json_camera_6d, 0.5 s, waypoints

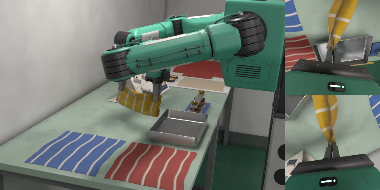R -89 -32 1863, -7 96 26, -70 13 -70, 4. L 57 11 1739, -6 96 27, 59 -18 79, 5. Base. Camera 614, 6 -96 -26
{"right": {"position": [-0.089, -0.032, 1.863], "rotation": [0.708, 0.229, -0.668, -0.703, 0.133, -0.699], "gripper": 0.004}, "left": {"position": [0.057, 0.011, 1.739], "rotation": [-0.808, -0.202, 0.553, 0.586, -0.182, 0.789], "gripper": 0.005}, "base": [0.000, 0.000, 0.000]}

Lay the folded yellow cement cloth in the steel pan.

{"right": {"position": [0.031, -0.027, 1.876], "rotation": [0.185, 0.264, -0.947, -0.981, -0.012, -0.195], "gripper": 0.003}, "left": {"position": [0.079, 0.023, 1.694], "rotation": [-0.334, -0.268, 0.904, 0.941, -0.037, 0.337], "gripper": 0.004}, "base": [0.000, 0.000, 0.000]}
